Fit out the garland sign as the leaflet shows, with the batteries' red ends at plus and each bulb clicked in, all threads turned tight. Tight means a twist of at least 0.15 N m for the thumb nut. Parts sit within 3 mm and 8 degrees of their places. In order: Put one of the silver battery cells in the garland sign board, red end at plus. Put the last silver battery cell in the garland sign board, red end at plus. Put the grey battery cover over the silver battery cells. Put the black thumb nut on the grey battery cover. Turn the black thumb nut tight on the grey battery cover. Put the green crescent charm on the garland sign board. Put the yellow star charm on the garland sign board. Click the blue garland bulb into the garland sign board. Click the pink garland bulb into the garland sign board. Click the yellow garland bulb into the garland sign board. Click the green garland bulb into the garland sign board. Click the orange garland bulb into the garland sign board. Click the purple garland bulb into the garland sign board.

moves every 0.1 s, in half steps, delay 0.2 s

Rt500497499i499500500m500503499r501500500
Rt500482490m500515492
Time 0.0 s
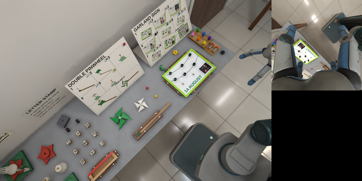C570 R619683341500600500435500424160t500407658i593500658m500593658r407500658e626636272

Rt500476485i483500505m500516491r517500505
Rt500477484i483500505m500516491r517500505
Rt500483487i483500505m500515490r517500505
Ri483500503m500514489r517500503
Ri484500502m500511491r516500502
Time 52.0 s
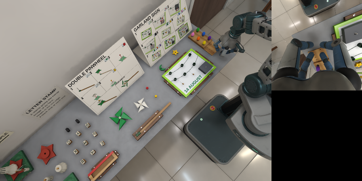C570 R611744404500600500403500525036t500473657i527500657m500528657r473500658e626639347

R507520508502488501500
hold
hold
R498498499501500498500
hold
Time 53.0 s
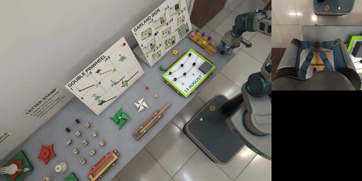C570 R615750407500600500400500503037t500472658i527500657m500528657r473500658e627640352

R498528499
R500516500
hold
hold
Rt500505500i496500500m500495500r505500500
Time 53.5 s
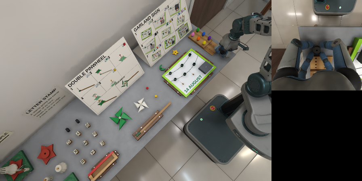C570 R615756407500600500400500503037t500472658i527500657m500528657r473500658e626642355

hold
Rt500506500i496500500r506500500
Rt500506500i496500500m500495500r506500500
Ri496500500m500495500
Ri496500500
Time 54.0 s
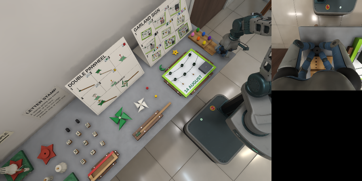C570 R615756407500600501400500503025t500479658i523500657m500523657r479500658e626642355

Rt500504498i496500498m500495498r506500497
Rt500507496i490500495m500490495r511500494
R499496497t500509495i488500494m500487493r514500493
R501486498i487500493m500487493e511496492
R500468500500488500500t500509496i486500493m500486493r514500493
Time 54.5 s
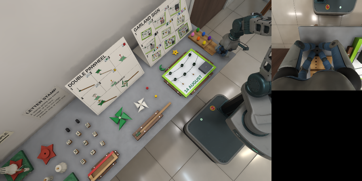C570 R615756407500600500400500503021t500481657i521500657m500521657r481500657e626641355

R500448500500468500500
R484442487500442500500
R459448465500418500500
R441464449498402499500
R434482441498398499500
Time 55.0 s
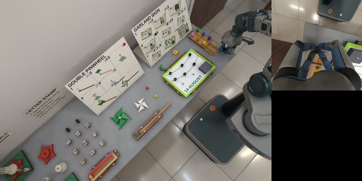C570 R611743404500600501407500463021t500481657i521500657m500521657r481500657e629638346

R433494443498398499500
R432498440498396499500
R430500439497400501500
R427504437499406502500
R437508444500428500500
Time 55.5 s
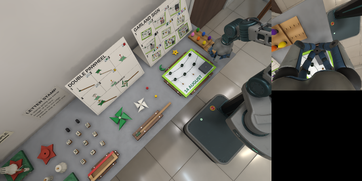C570 R593741388500600500477500403021t500481657i521500657m500521657r481500657e627637337

R454510458500458500500
R473508474499482502500
hold
R498500499
hold
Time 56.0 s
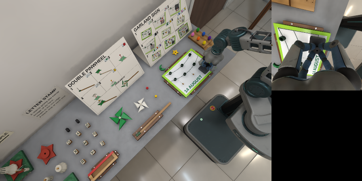C570 R582743378500600501515501401021t500481657i521500657m500521657r481500657e624637335

hold
R500502500
R497502501
R497504501
R499504502
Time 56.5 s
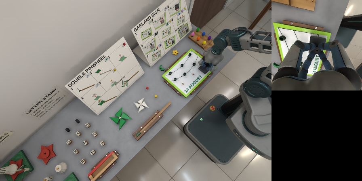C570 R582743378500600500514500401021t500481657i521500657m500521657r481500657e624637336

R500508500
R500510500
R500510500
R500508500
hold
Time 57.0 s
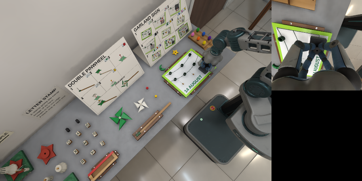C570 R582745378500600500514500401020t500481657i521500657m500521657r481500657e623637337

hold
R500504500500538500500e500502504
R500504500500576500500
R502502501500598500500
R500500500500610500500t500508496m500485492
